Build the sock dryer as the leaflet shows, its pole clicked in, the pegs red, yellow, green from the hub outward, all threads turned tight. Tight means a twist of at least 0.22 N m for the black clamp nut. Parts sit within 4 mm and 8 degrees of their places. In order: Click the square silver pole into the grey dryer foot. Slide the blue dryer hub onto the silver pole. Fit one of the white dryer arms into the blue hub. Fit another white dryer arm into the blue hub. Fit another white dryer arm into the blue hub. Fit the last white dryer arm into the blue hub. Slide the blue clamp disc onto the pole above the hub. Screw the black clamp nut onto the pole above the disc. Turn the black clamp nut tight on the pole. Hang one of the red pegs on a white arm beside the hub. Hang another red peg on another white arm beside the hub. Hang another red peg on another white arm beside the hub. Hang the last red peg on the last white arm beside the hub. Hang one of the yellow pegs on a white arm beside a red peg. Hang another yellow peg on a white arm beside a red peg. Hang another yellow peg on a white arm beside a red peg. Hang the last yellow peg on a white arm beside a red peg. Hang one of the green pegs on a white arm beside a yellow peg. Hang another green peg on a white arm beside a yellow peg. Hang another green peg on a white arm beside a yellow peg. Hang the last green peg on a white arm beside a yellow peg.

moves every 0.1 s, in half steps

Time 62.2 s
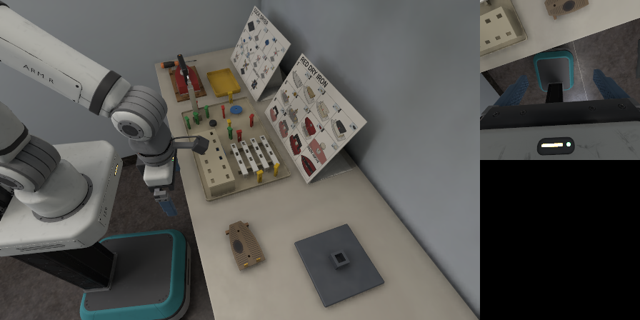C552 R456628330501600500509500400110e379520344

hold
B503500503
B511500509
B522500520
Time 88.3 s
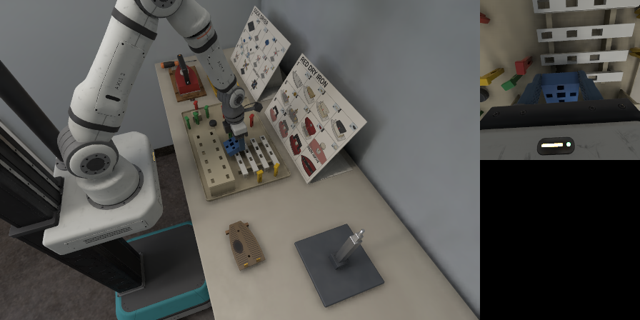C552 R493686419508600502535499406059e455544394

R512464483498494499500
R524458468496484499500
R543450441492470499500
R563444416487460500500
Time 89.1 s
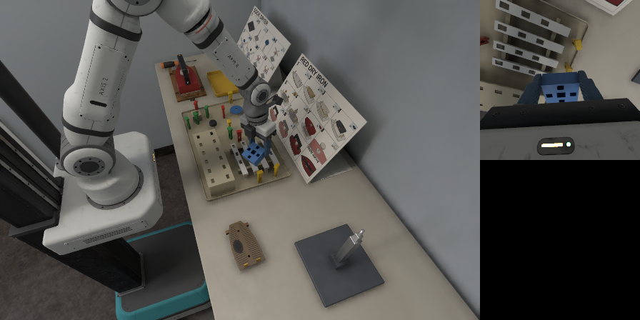C552 R512666391508599493572489432059e453536375

R580442396484450503500
R580442396484450503500
R580440396485450506500
R580440394485450507500
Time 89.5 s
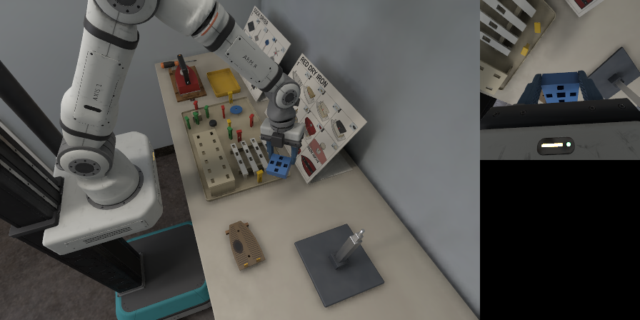C552 R526656372509599487590486459059e454535365

R580442394485450507500
R580442396485450507500
R580442396484450509500
R582442397484450509500
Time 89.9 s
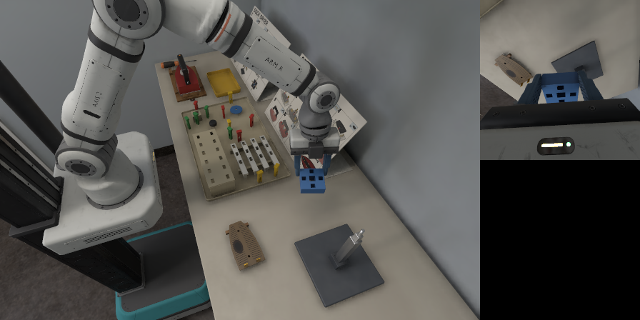C552 R544642348508598479600491498059e459538357

R578450402484452509500
R569462409487456508500
R550486435489468507500
R531506460494482504500
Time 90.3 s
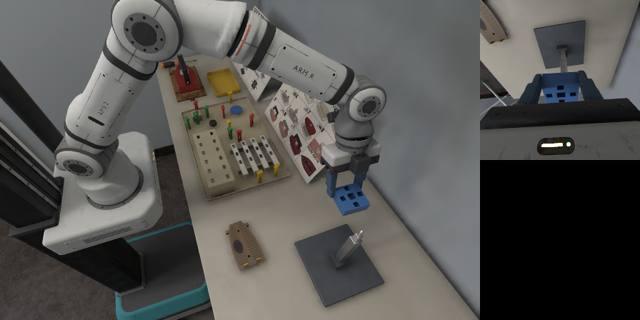C552 R556634330509596474596498526059e466543351

R513510486497492501500
hold
hold
hold
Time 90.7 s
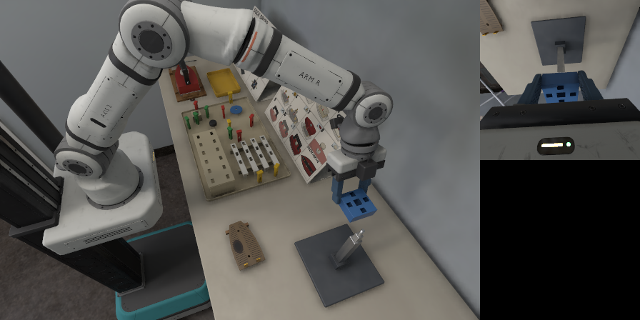C552 R559636327509596473595500532059e467545350

R500500500
R503500491
R508502477
R514504458500498500500
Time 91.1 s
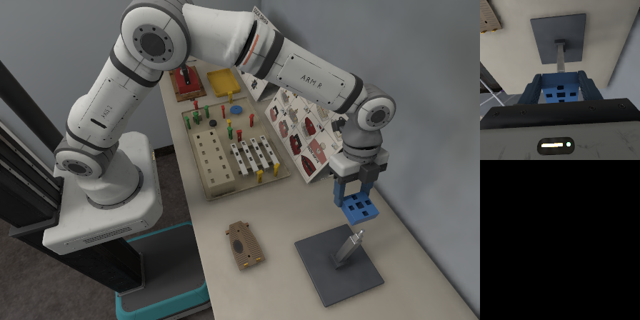C552 R559636325509596473595500531059e468545349

R519504443
R516512446500498500500
R508530469
R503546491
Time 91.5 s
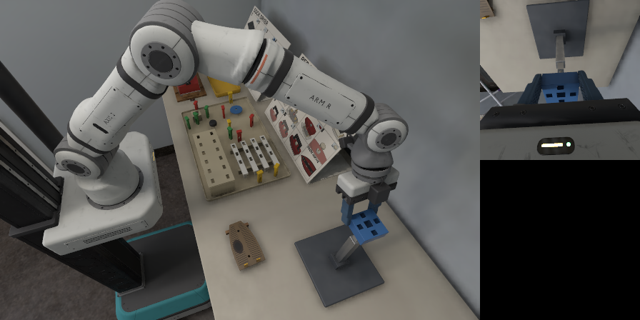C552 R562640316509596473594500533059e471549345

R500550500
R498546499
R500532500
R500518500
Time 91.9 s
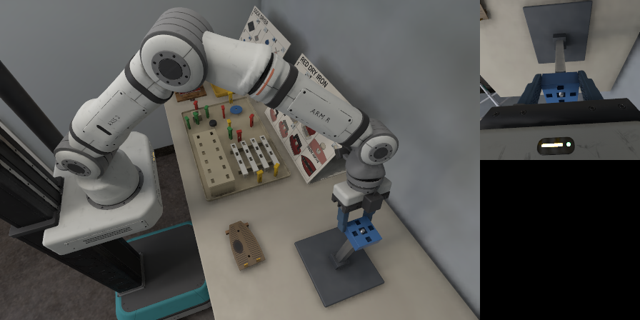C552 R562649316509596473594500533059e474552344

hold
hold
hold
hold
R498510499
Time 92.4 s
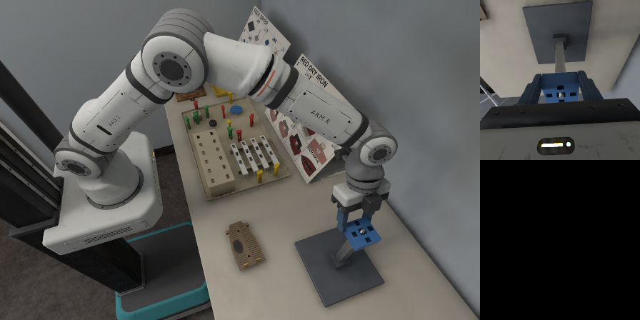C552 R562649316509596473594500533059e474552344

R498522499
R500528500
R500522500
R498512499
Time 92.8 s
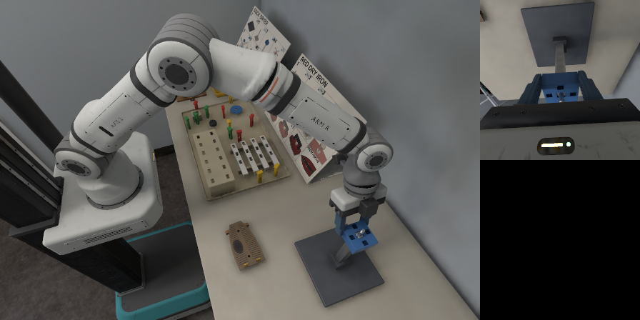C552 R562654316509596473594500533059e476554344

hold
hold
R500502500499500502511
hold
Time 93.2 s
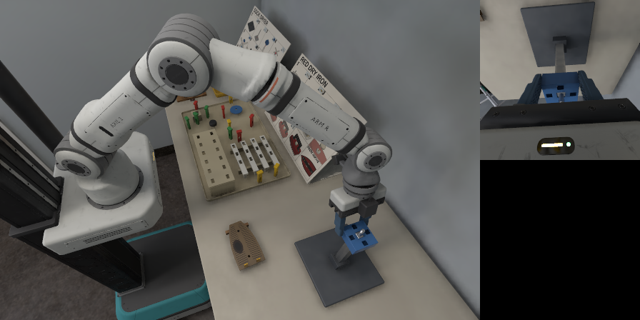C552 R562654316509596472594501533063e476554344

R500502500500500500500
R500498500
hold
hold
hold
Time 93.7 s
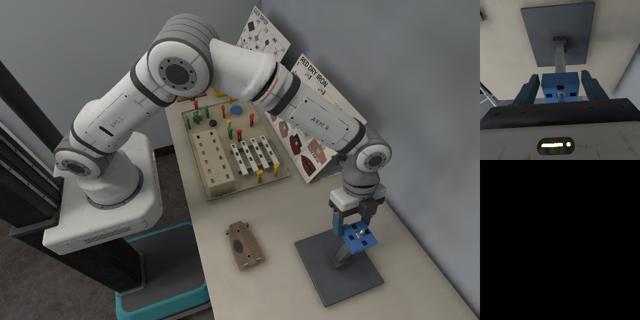C552 R562654316509596472594500533070e476554344

R500482500
R499462502
R495438509
R488430523502500501464
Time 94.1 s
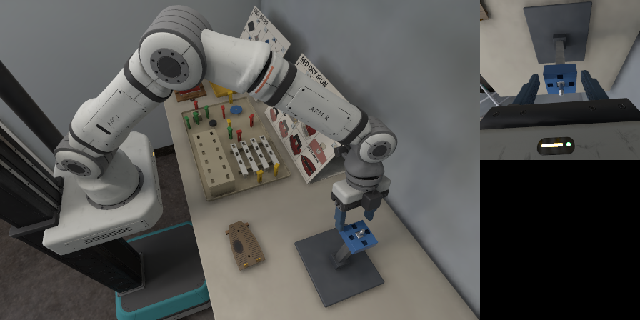C552 R562646317510596472594500533070e474551345

R474454557506500502500
R462490586508500503500
R455526607509500505500
R451546612509500505500
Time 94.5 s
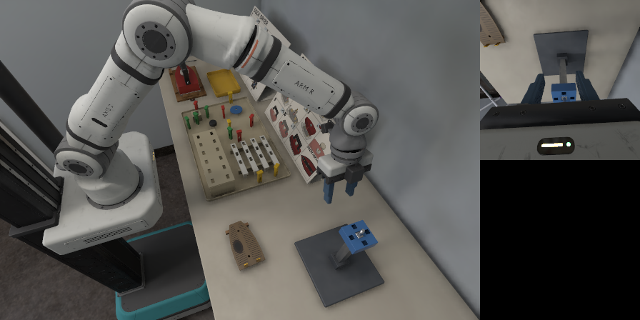C552 R555645335508597477594500533047e468545351

R449556614511502504500
R449556613511502504500
R449554612509500503500
R451556612509500503500
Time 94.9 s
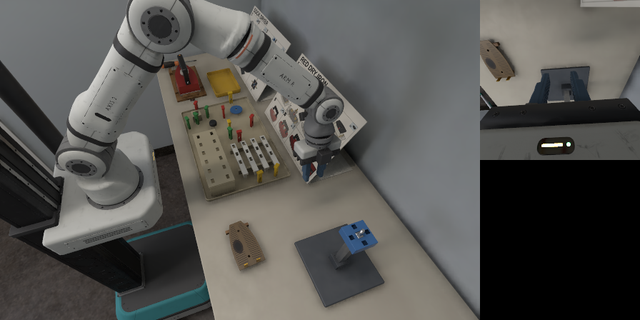C552 R545657358506599484595500533034e467544360

R451556612511500504500
R451556614511502504500
R449554612511500504500
R449556612509500505500
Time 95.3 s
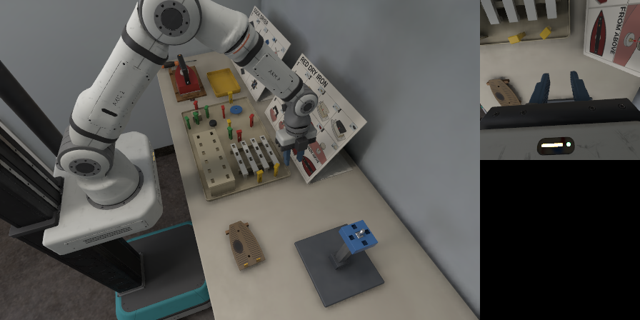C552 R535668382503600491595500532034e467546370

R451554612509500503500
R451556612511500504500
R454560605511502504500
R458562591509502503500
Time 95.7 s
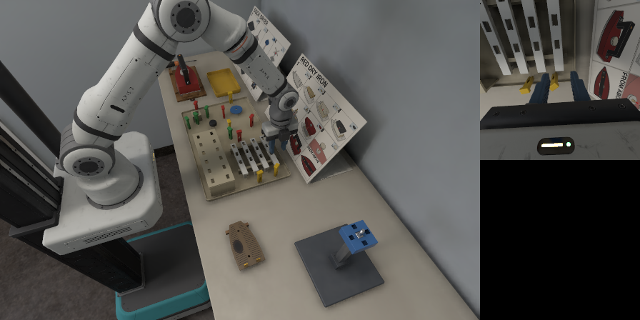C552 R526680404501600498595500531034e469551382

R472554562506500502500
R484540535
R496522511502500501500
hold
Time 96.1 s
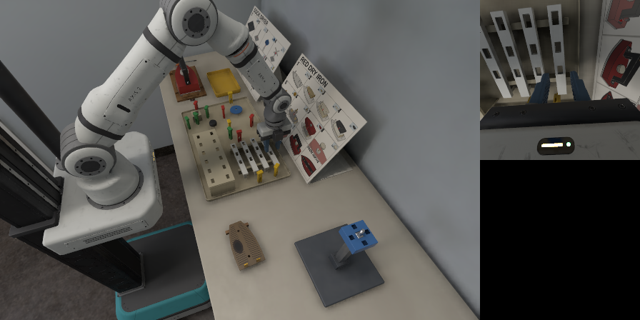C552 R523688411500600499595500532034e471556388

R500500500
hold
R500500500
R500508500
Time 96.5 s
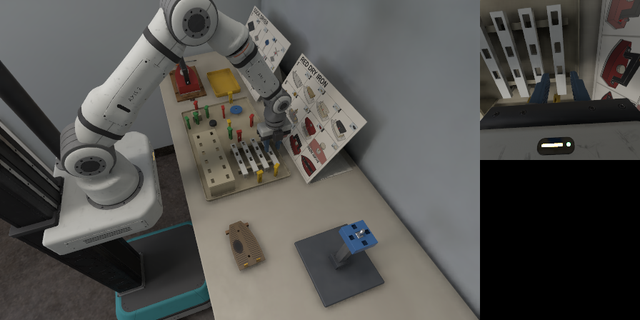C552 R523688411500600500595500532034e471556388

R501520498
R499536497
R501544498
R500536500
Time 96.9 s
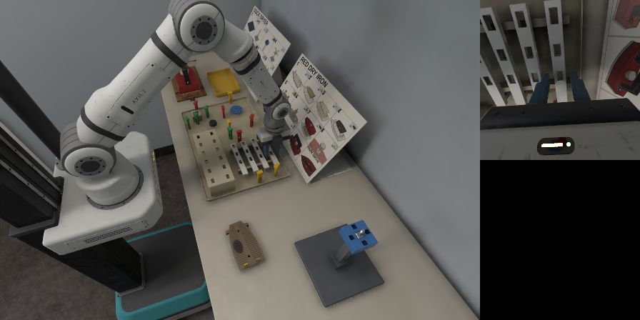C552 R523694411500600500595500532034e474560389

R500524500
R500512500
hold
hold
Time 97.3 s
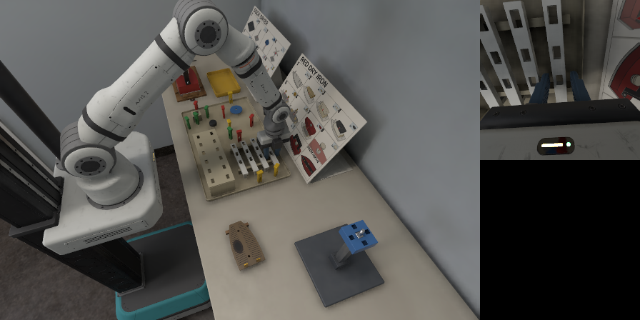C552 R524698411500600500595500532034e476562389

R500498500500500500466
hold
hold
hold
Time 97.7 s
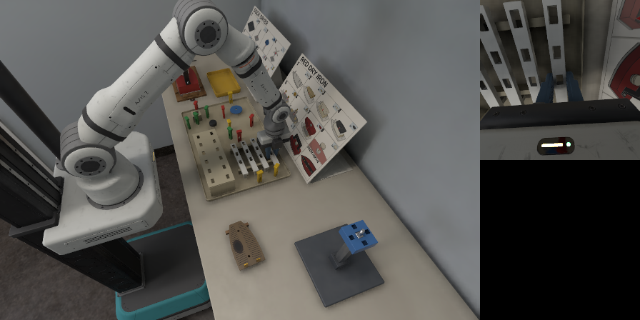C552 R524698411500600500595500532020e476562389

hold
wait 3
R498482499
R498460499
R500426500
